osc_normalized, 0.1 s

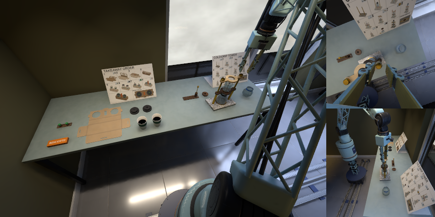R 735 -595 331, 1 0 -100, -48 -88 0, 42. Base. Camera 56 193 847, 64 -16 -75, -24 -97 0

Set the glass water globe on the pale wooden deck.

[-0.018, -0.070, 0.008, 0.037, -0.082, 0.028, 0.49, 0.000, 0.000, 0.000]
